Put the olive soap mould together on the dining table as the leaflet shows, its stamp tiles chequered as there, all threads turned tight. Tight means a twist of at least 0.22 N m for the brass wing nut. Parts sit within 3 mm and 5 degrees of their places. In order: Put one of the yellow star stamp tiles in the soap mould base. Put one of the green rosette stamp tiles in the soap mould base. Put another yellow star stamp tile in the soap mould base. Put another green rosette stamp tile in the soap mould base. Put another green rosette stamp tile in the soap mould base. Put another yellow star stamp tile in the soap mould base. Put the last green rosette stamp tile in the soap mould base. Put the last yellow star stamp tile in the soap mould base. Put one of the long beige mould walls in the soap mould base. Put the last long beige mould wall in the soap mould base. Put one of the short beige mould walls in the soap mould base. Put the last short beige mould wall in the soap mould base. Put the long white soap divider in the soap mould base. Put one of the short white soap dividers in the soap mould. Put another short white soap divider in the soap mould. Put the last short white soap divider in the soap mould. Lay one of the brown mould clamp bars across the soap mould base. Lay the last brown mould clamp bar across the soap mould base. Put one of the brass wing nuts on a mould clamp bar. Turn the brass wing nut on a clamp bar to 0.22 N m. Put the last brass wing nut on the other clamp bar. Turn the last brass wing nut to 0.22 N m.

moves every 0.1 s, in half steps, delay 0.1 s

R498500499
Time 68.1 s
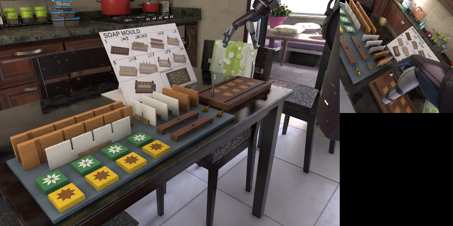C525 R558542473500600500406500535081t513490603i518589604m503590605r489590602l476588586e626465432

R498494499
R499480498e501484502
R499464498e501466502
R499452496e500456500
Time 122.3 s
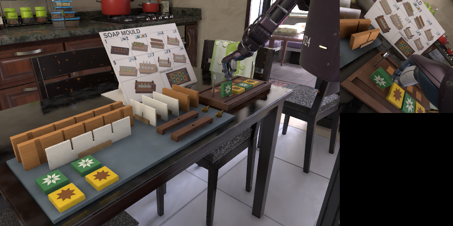C525 R555578496500600502426499567000t511539603i516543606m504542605r489542602l476544592e608478471

Rt502505497i501494498m499498499e462480511
Rt501498500i501499500m499500500e459480510
Re459482510
R499494496502498499500t500499500i500501501m500502501r500502500l500502501e462480507
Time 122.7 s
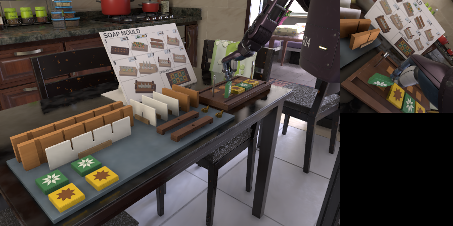C525 R555578496500600502425499567000t512536603i519542605m503542605r489542602l476544592e602474473

R500484494503494497500t500487502i500513503m499509502r500509502l498511502
R500478492507488494500t500471502i502528503m499529502r499525502l498525501
R502478487510480491500t500466500i500534499m500531500r499532500l500527499
R504482484514474490500i499523498m501521499r501525498l501520497
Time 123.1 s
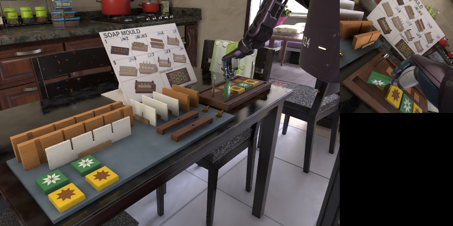C525 R556574495503600506421499561032t512517606i520562609m502560608r489559604l474562594e597468472

R504488484516474491500i498512497m501513498l501513497
R504492484516474491500r501506499l502507497
R504494484514474492500m500504499
R504496484514472492500t501500500i499500499l501501500
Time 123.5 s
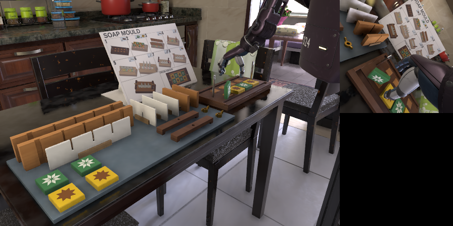C525 R557572492507598518411498545067t512499604i518579606m503578606r490578602l476579590e596466471

R504498486516472491500l501499501
R504498484517474493500
R502498485517474495500l500501500
R502500487517474495500
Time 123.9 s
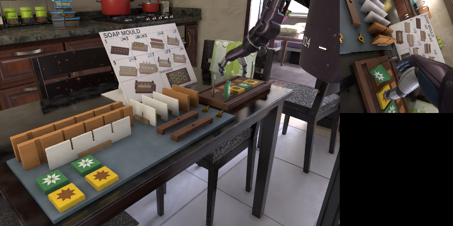C525 R558571490508595530404499528067t513500604i517579605m503579605r490579602l477579590e596465471

R504502486518474497500
R504502486518474497500e493508506
R504502486518474497500l500501500
R504504486516474499500
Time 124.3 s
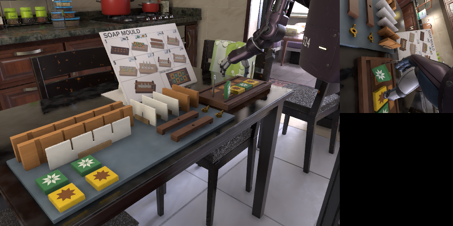C525 R559571488503590543400499509067t513500604i517579605m503579605r490579602l477579590e596466472

R502504487516472499500
R504504486517474501500
R505506488519474501500
R504506491517474501500
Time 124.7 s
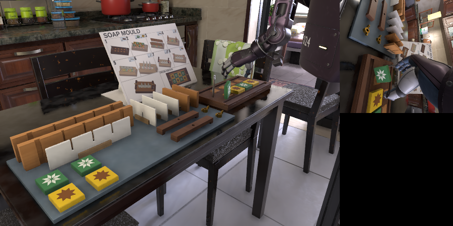C525 R560572486493584554401499488067t513500604i517579605m503579605r490579602l477580590e595469473

R502506491518474503500
R502506491518474505500
R502508491516474506500
R502510493516474506500
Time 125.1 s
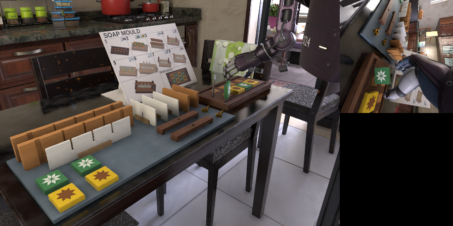C525 R560573484479576562405499469067t513500604i517579605m503579605r490579602l477580590e594473475

R502512493516474506500
R501512496516474506500
R499512498515474508500
R496514501515474508500
